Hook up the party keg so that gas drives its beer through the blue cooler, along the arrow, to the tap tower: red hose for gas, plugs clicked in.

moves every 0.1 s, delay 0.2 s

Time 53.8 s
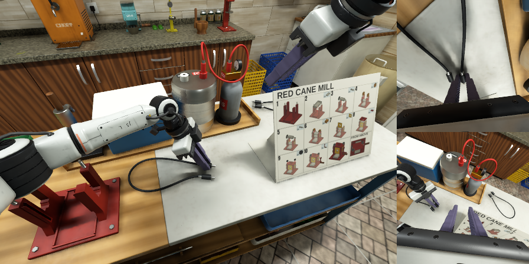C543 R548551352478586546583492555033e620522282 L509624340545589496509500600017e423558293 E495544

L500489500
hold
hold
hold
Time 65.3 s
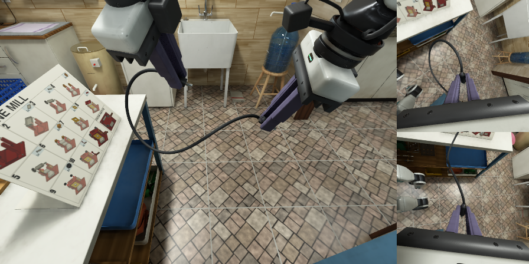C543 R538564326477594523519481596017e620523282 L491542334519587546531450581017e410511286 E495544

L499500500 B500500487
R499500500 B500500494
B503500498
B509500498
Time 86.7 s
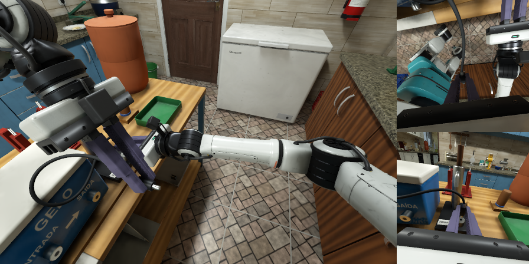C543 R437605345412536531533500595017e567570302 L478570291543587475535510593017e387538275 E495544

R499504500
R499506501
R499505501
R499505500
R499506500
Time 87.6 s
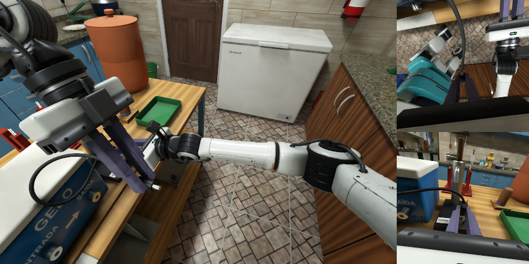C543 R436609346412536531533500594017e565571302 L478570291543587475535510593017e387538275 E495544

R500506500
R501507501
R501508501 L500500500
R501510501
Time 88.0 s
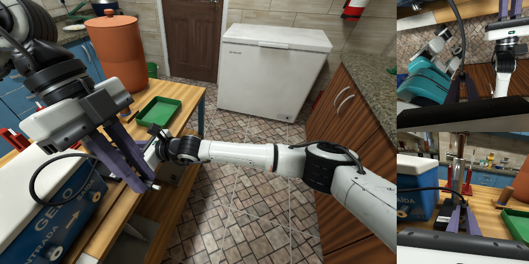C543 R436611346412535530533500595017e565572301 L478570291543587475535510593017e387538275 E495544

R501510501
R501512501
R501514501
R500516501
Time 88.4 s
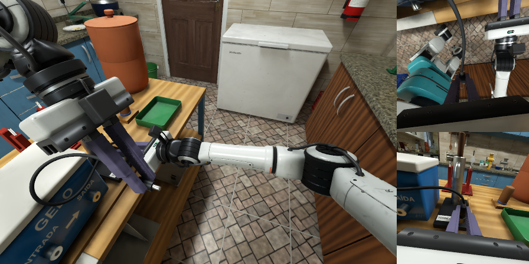C543 R435612346411534530532500595017e565573301 L478570291543587475535510593017e387538275 E495544

R500517501
R500501501500500500500
R500501501499500498500
hold
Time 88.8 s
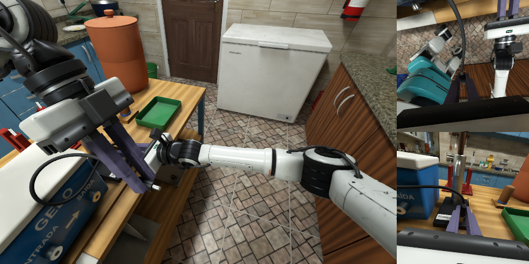C543 R435613346411533531532500595017e565574301 L478570291543587475535510593017e386538275 E495544

hold
hold
hold
R500500500499501499500
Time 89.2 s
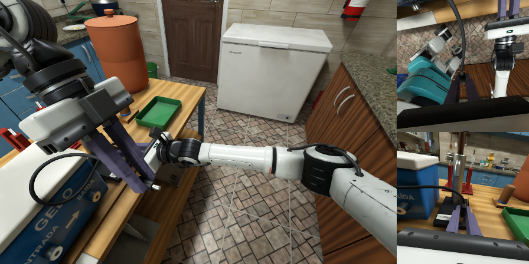C543 R436613346411535530532500595017e565573301 L478570291543587475535510593017e387538275 E495544

R500499500
R500498500500500499500
R501497500
hold
R501496500
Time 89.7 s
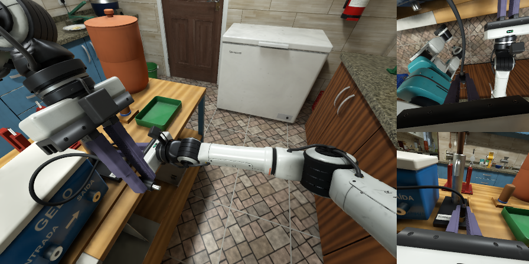C543 R436613345412536530533500595017e565573301 L478570290543587475535510593017e387538275 E495544

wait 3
R501496500500500500513
hold
hold
R501498500
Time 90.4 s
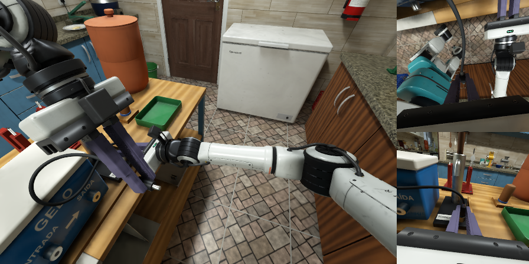C543 R436613345412537530533500595017e565573301 L478570290543587475535510593017e387538275 E495544

hold
R502499499
R506497498
R513494496
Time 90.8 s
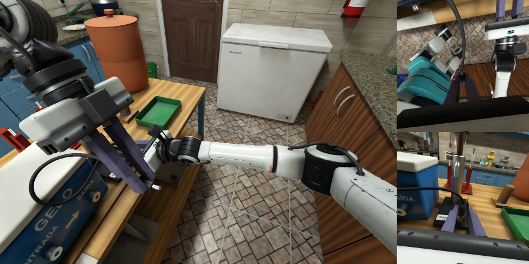C543 R436612346412536530533500595030e566573301 L478570290543587475535510593017e387538275 E495544

R520490493 L500501500
R526486491 L502504500502502501500
R531485490500501499503 L504509500504505501500
R535484493499503496500e533491496 L507518501508509502500
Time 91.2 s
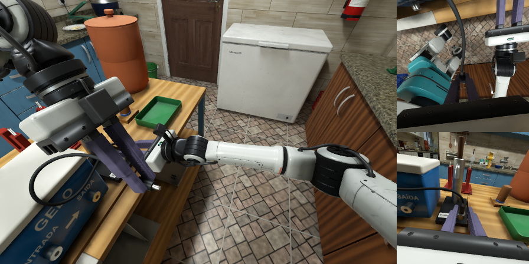C543 R443608343412536531533500594030e575573300 L478570291543587475535510593017e387538275 E495544

R538483497498504493500 L510527502512513504500
R543482502496508489500 L511532502514517505500
R549481505494511485500 L511534502515519505500
R552478505492513483500 L510533502515520505500
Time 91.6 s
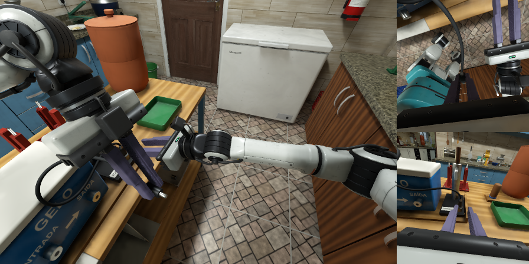C543 R459601341417544535538499592033e589568298 L482580291534592481550499587017e392540280 E495544

R554476503491514483500e518460505 L508531502515521506500
R554476499489514484500e517460503 L506529502514522506500
R553476495488514486500e512464501 L505528502513522507500
R551476492488513487500e514468498 L503526502512522507500
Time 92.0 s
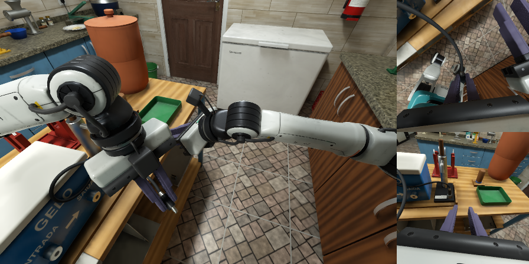C543 R482591343438566543556498583033e598553299 L486594292522597493575488565017e399544285 E495544

R552476490487512489500e514470495 L500524503511523508500
R552475487487511491500 L498522503509523508500
R552475485487509494500 L497520502508523509500
R552475485487507496500 L495518502508523509500
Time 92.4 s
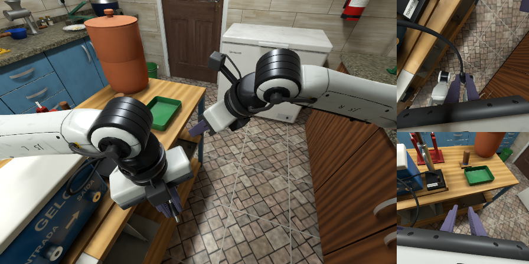C543 R505580339459582540571501571033e606540296 L486606293510599505594489533017e406546289 E495544

R550476486488505498500 L494516503507523509500
R541480489491502500500 L493514502505523510500
R532485492494501502500 L491512502504523510500
R520490495496501501500 L489511503504523510500
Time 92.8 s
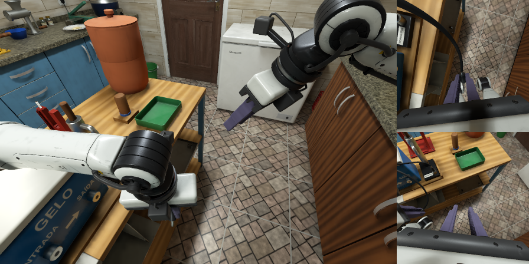C543 R528570333466590529577509563033e617535287 L484614294499599514600501497017e411546291 E495544

R510495498498500500500 L487509503502524511500
R503498500 L485507503501524511500
R501500500499500500500 L485506503500523511500e501488502
L484504503499522511500e502489501
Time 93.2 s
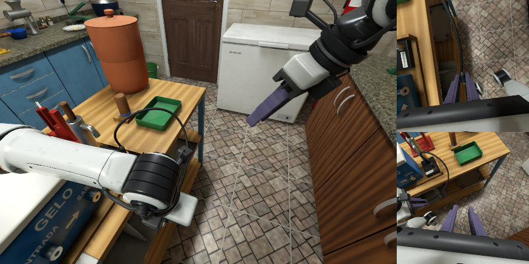C543 R535566331465590525577513562033e621535283 L479618295489597520591518462017e412544292 E495544

L483502503497522512500e501491501
L481502503496523512500e497489500
L480500504495523512500e495490499
L479498504493522511500e494488497
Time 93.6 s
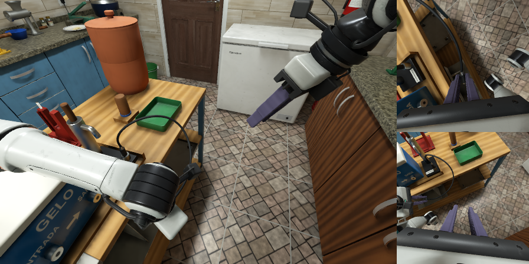C543 R535567331465590524577514562033e620535284 L471620297480595523567531433017e412539292 E495544

L477497504492522512500e493489497
L477496504491522512500e493488497
L477495504490522511500
R500500500 L477494504489521510500
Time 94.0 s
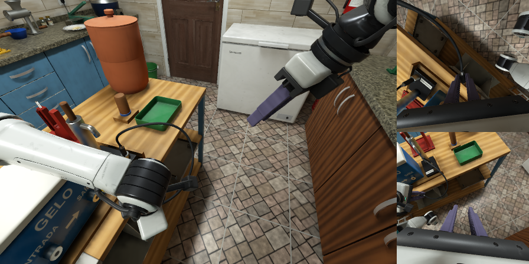C543 R535566331465590524577514562033e620535284 L462619298471593521534531411017e409534291 E495544

L477493504489520510500
L476492505488520510500
L477492505488519509500
L481492504489515508500
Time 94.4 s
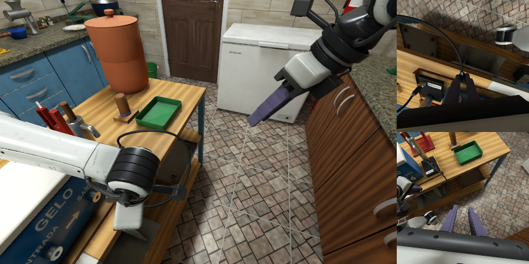C543 R535566331465590524577514562033e620535284 L452617300463591517500518402017e405529288 E495544

L485493502491512506500
L491496502494508504500
L495499501
L498499501499501501500
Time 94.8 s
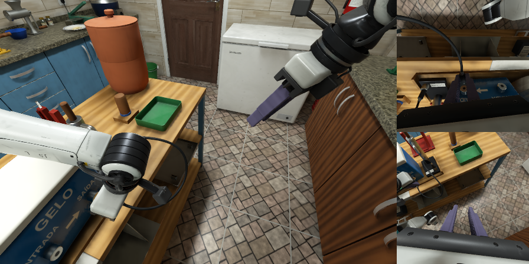C543 R535566331465590524577514562033e620535284 L444614301457590511477501403017e403526287 E495544

L500499500
hold
hold
hold
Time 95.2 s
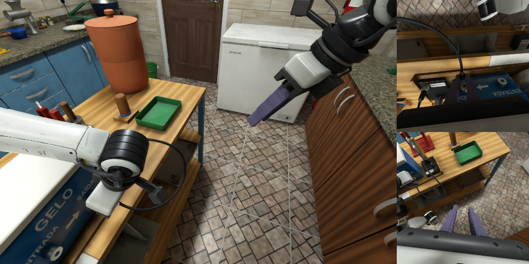C543 R535566331465590524577514562033e620535284 L443613302456589510476499403017e403526287 E495544

L499500500
L496501501
L495501502
L495500502
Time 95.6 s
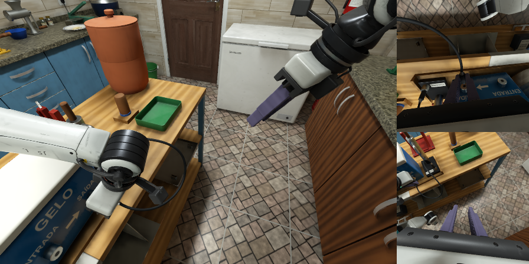C543 R535566331465590524577514562033e620535284 L443613302456589510476499403017e402526286 E495544

L495499502
L494500502
L494500501
L495500501
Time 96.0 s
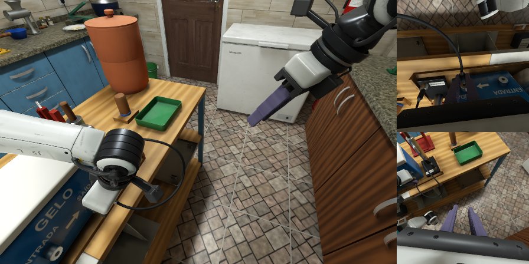C543 R535566331465590524577514562033e620535284 L440613303456589511476499403017e400526285 E495544

L495500502
L494500502
L493500502
L492500502
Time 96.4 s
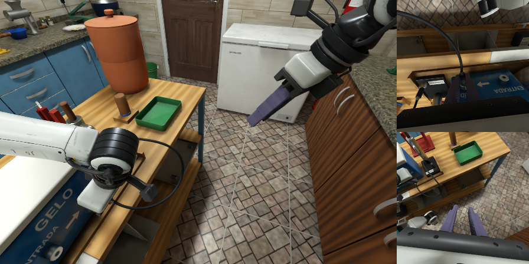C543 R535566331465590524577514562033e620535284 L438613303456589510476499403017e398526284 E495544

L492500502
L490500503
L489501503501500502500
L487501504
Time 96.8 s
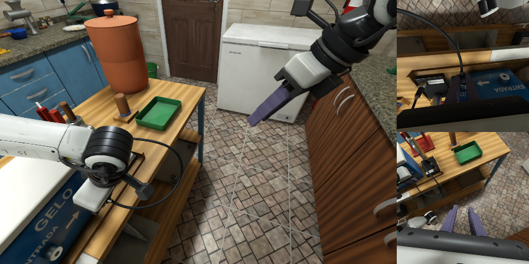C543 R535566331465590524577514562033e620535284 L437613303458590510475499403017e396526282 E495544

L488501503
L486501504
L485501504
L499501501500500501500
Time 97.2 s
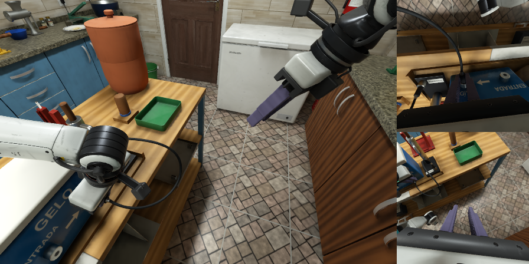C543 R535566331465590524577514562033e620535284 L435613304458590511475500403017e394526281 E495544

L499501501501499503500
hold
L498500500500500501500
hold
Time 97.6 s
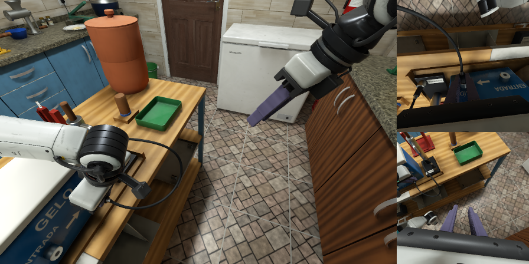C543 R535566331465590524577514562033e620535284 L436613304458590511475500403017e396526282 E495544

hold
L499500501501500502500
L500500500
hold
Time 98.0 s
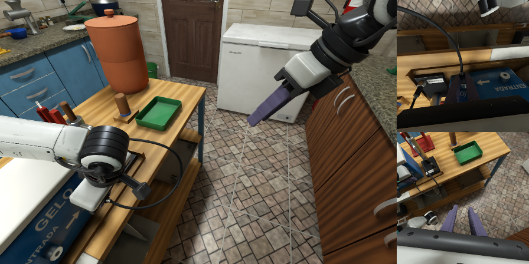C543 R535566331465590524577514562033e620535284 L436613304458590511475500403017e396526282 E495544

L501500500
hold
hold
hold
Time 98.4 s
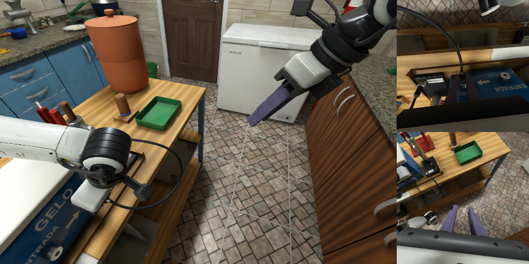C543 R535566331465590524577514562033e620535284 L436614304456589511475500403017e397526283 E495544

L501500500500500500513
hold
hold
hold
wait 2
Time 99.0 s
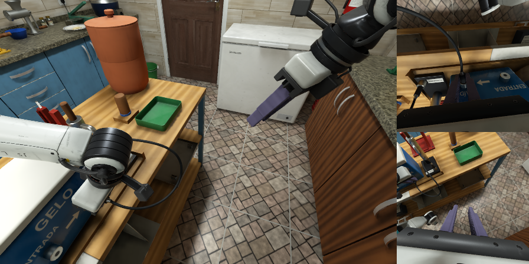C543 R535566331465590524577514562033e620535284 L436614304456589511475500403030e397526283 E495544

L500499500
L502497499
L503493499
L506485498
L509478498
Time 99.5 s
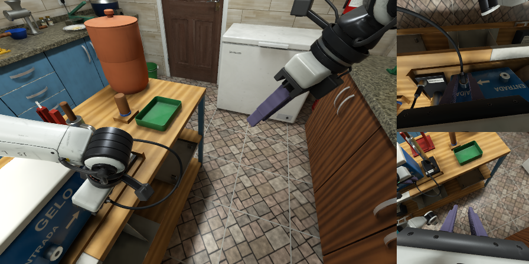C543 R535566331465590524577514562033e620535284 L437613303456589511475500403030e397526283 E495544

L511473497500499500500
L512471496500498498503
L508473497502494495500
L502478498504490492500
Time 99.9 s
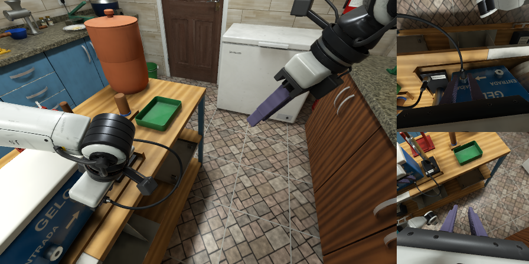C543 R535566331465590524577514562033e620535284 L441602302457589511476501403030e399520283 E495544

R500500499 L497483499505486488500
R501499496 L494486500506482485500
R502498487500498498500 L495487499506480484500e472500471
R505496477499495497500 L498486500506479485500e475499472
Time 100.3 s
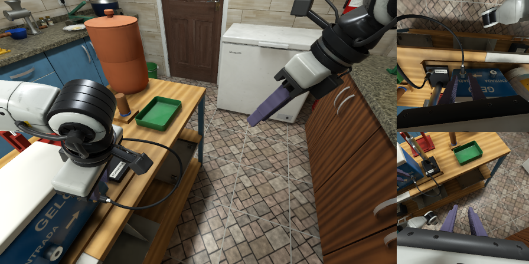C543 R535566331465590524577514562033e621535283 L441593301469594511494509401033e389518274 E495544

R509492466497493498500 L501484500505479485500
R511489459495491499500 L504483501504478485500
R511488462494492500500 L507483501503478485500
R510490470493493501500 L509483501502479485500
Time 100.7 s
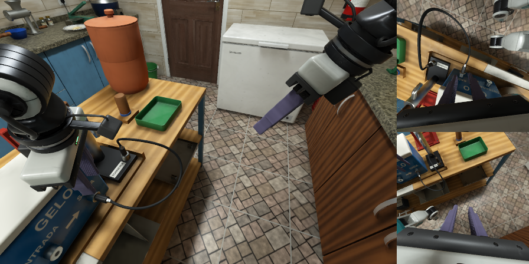C543 R538563319466592519572513568033e624533278 L441586301488599512529515406033e379518262 E495544

R506494482494496502500 L512482502501479486500
R503497491497498501500 L516481502500478486500
R502499497498499500500 L519481502499478486500
L521481502498478486500e499494496
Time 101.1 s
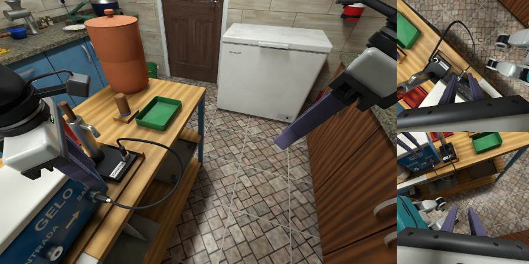C543 R542560308463592509566520572033e627533275 L446578302506599514561508421033e376519256 E495544

L524481503497478486500
L528482503496478486500
L530484503494478487500
L531485504492478487500
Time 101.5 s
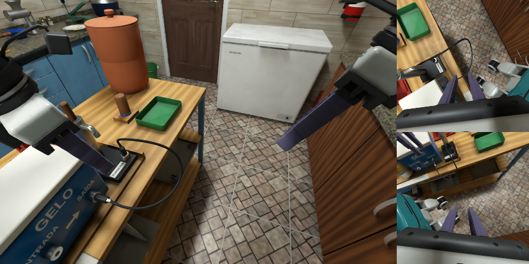C543 R542560308463593508566520573033e627533275 L456570303522596516584490447033e376517257 E495544

L534488505490478487500
L535492505488479488500
L534497506487480489500e515494517
L533502506485482491500e516495518
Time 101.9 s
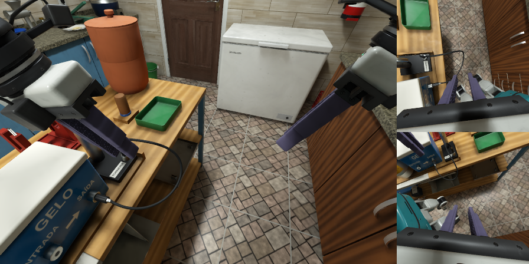C543 R542560308463593508566520573033e627533275 L470564305535593513592467480033e381514263 E495544

L531507506484483492500
L528512507483485493500
L522514507485488495500
L516513505488491497500
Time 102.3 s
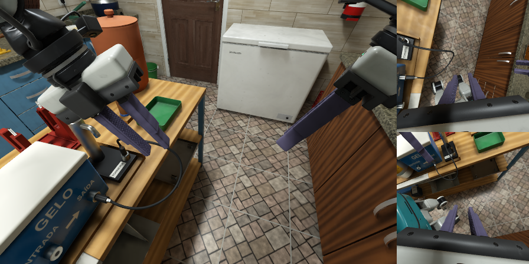C543 R542560308463593508566520573033e627533275 L484565308545589502588455515033e389513272 E495544

L509509502492494499500
L504505501
L501502501499499499500
hold
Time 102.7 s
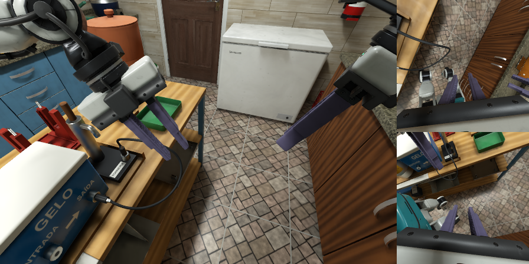C543 R542560308463593508566520573033e627533275 L490570310549587493584456533033e393515276 E495544

L500499500500500500500
hold
hold
hold
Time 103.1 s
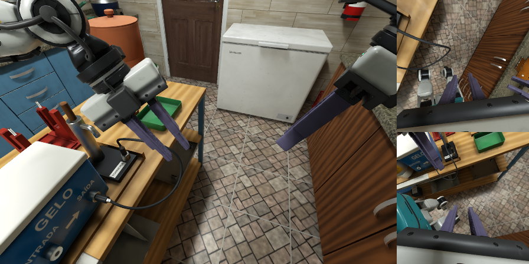C543 R542560308463593508566520573033e627533275 L491570310549587493583456534033e393516277 E495544

hold
B495500499
B488500498
B479500496
B470500495
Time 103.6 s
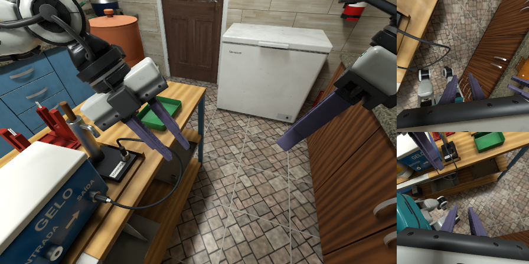C544 R542560308463593507566521572033e627533273 L491571310549587493583456534033e393516275 E495544

B462500494
L500500499 B456500493
B450500492
R500500499 B444501491
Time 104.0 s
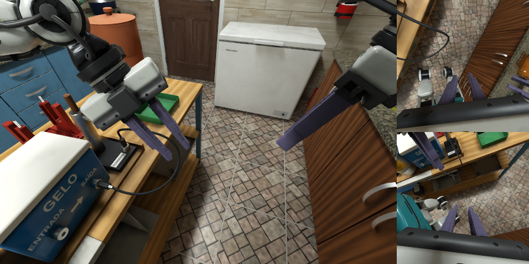C543 R542560308463593507566521572033e627533272 L491570310549587493583456533033e393516274 E495544

B439501490
B436501489
B433500489
B432500489
